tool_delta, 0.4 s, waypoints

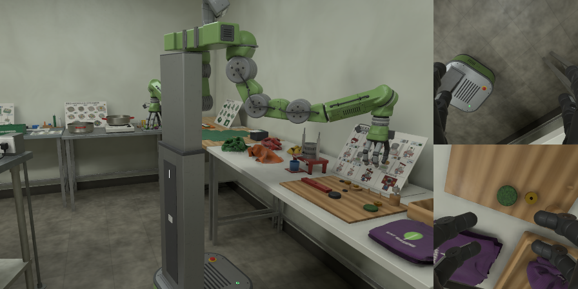R 614 328 1179, -1 100 0, 71 0 71, 58, tips 18 -37 137, 18 37 137, -18 37 137, -18 -37 137. L -393 329 2039, 0 100 0, 36 0 93, 126, tips 18 74 147, 18 -74 147, -18 -74 147, -18 74 147. Base. Camera 530, 0 22 98, 100 -1 0

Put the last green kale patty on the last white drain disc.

R497502608500500426499t500500500i500500499m500500499r500500499 L499500500500500500500 B500500500
